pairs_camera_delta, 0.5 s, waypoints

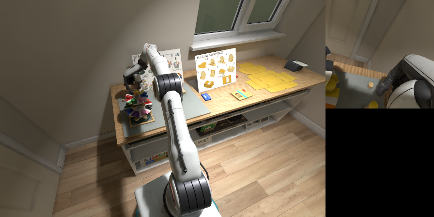R -214 -142 922, 0 77 64, -100 -3 4, 21, tips 21 36 176, 22 97 178, 9 61 105, -14 57 94, -30 56 84. Camera 688, 0 -69 -72

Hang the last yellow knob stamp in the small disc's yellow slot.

position x=-1 y=+2 z=+10 rotation rx=+0.7 ry=+0.0 rz=+0.2 grip=+1 thumb thumb_x=+0 thumb_y=+0 thumb_z=+0 index index_x=+0 index_y=-1 index_z=+0 middle middle_x=+0 middle_y=+0 middle_z=+0 ring ring_x=+0 ring_y=+0 ring_z=+0 little little_x=+0 little_y=+0 little_z=+0
